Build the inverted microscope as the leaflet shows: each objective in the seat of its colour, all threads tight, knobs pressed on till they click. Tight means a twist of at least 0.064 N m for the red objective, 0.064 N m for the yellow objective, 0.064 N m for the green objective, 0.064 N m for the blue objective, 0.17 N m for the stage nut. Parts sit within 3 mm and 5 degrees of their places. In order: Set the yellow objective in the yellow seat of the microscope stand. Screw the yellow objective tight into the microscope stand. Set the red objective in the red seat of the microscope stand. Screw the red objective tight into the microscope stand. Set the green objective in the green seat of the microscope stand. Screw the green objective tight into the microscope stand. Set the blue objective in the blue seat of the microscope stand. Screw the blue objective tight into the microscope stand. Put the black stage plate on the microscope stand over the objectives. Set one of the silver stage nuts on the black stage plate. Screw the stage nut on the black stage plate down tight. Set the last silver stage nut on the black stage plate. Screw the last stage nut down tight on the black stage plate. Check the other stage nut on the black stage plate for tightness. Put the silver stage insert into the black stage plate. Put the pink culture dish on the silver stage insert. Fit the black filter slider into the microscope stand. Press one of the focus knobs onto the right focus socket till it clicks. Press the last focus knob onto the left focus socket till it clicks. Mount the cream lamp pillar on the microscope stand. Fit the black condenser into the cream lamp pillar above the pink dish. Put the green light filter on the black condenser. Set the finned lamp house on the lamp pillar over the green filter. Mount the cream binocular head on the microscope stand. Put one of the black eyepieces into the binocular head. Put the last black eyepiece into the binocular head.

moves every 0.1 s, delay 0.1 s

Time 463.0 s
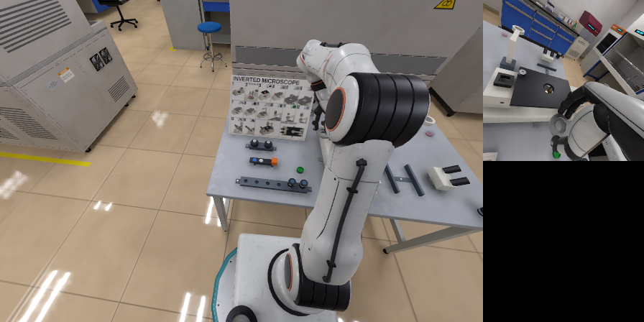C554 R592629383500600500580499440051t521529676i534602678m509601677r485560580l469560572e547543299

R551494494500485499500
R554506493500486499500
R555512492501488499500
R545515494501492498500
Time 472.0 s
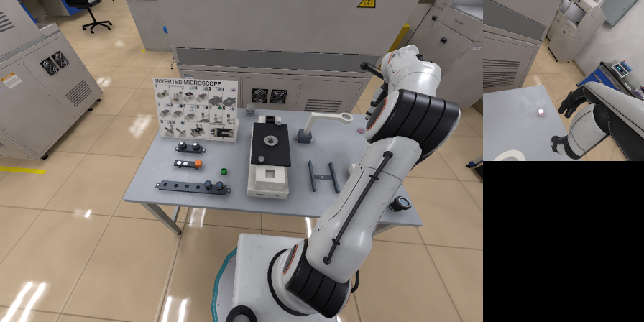C553 R659637420501600498583500556056t521528677i534605678m509605678r486557594l470555584e577558313

R525547527504475499500
R523548525504480499500
R521544523504486499500
R516536518504491499500
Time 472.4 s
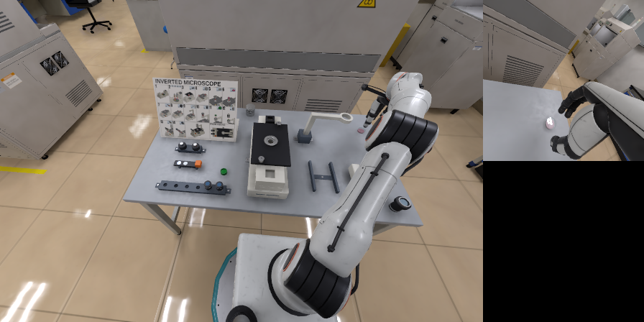C553 R667655429501600500563499577056t521528677i534605678m509605678r486557594l470555584e587572319

R511526512503495500500
R505516506
R502510503
R500505501
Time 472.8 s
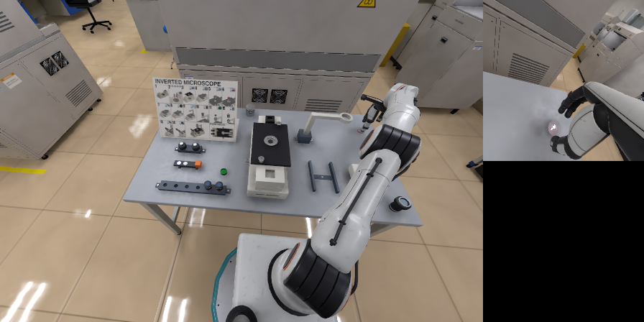C554 R670665431501600502557498582056t521528677i534605678m509605678r486557594l470555584e592585319

R499503499
R499500499
hold
hold
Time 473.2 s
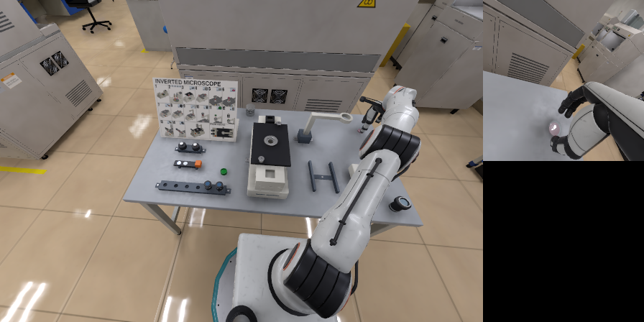C553 R672667434501600503558497581056t521528677i534605678m509605678r486557594l470555584e593586323

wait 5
R498498499
hold
hold
hold
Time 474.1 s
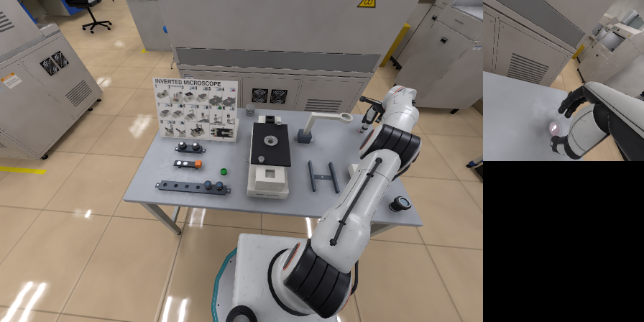C554 R670666431501600503557497582056t521528677i534605678m509605678r486557594l470555584e592585319

R499505499
R499511498500500499500
R499514498
R500510500
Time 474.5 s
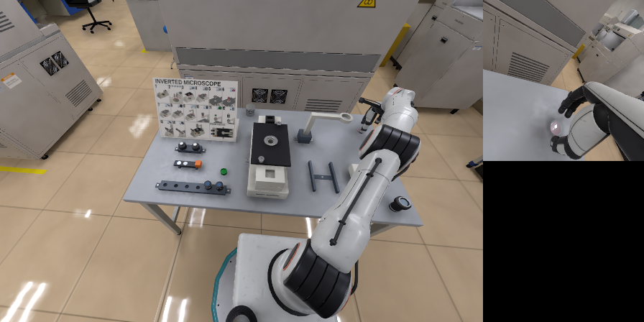C553 R672671434502600502558497581056t521528677i534605678m509605678r486557594l470555584e593587323

R500505500
hold
hold
R499498499t500504500i500497500m500497500
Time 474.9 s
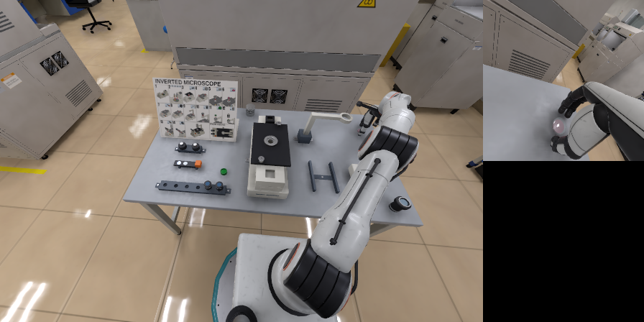C554 R670672431502600502557497582056t521528677i534605678m509605678r486557594l470555584e592587320

Rt500506500i500494500m500495500
Rm500495500
Rt500505500i500494500m500495500
Rt500505500i500494500m500495500
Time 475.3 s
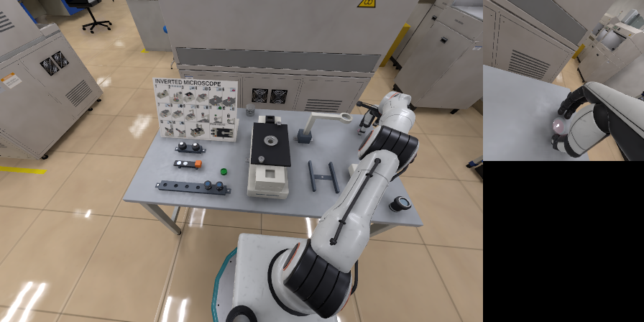C553 R672673434502600503558497581045t522533677i534599678m509600678r486557594l470555584e593588324

Rt500505500i500494500m500495500
Rt500505500i500494500m500495500
Rt500501500i500498500m500495500
Ri500500499m500495500
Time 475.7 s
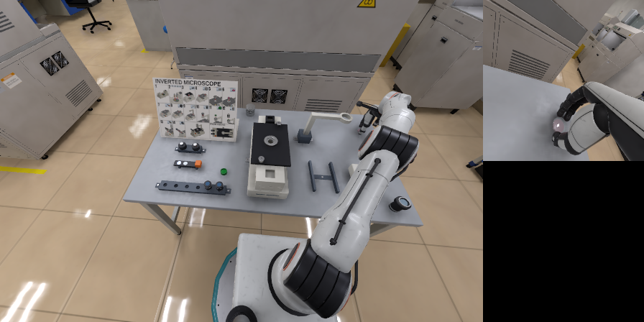C553 R672673434502600503558497581034t522538677i534593679m509594678r486557594l470555584e593588324

Rt500505498i500497499m500499499
Rt500510498i499495499m500499499r500500497l500501498
Rt500509498r500500496l501500496
Rt500507499r500500496l501501496
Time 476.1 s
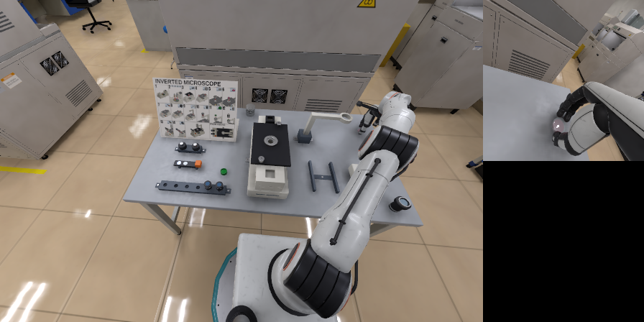C553 R672673434502600503558497581033t521539677i534593678m509593678r486557592l470556583e593588324

Rr500500496l501501496
Rt501507499m500497499r500500496l500501497
Rr500501496l500501497
Rr500501496l500501497
